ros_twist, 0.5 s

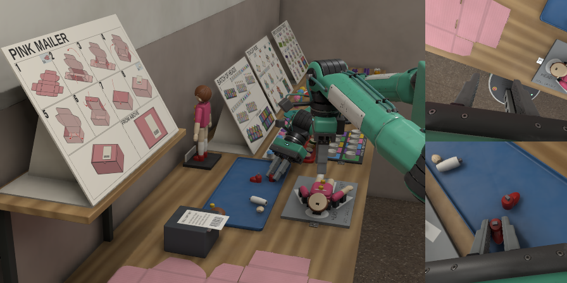R 546 -167 22, 46 53 -71, 76 -65 0, 19. L 436 294 257, -1 0 -100, 1 -100 0, 54. Base. Camera 538 1589 773, 11 -93 -34, -99 -12 1

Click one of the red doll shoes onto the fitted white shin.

right_twist: {linear: {x: -0.005, y: 0.001, z: 0.024}, angular: {x: -0.06, y: 0.04, z: 0.03}}
right_gripper: {position: 0.000}
left_twist: {linear: {x: 0.000, y: 0.000, z: 0.000}, angular: {x: 0.00, y: 0.00, z: 0.00}}
left_gripper: {position: 0.054}
cmd_vel: {linear: {x: 0.000, y: 0.000}, angular: {z: 0.000}}
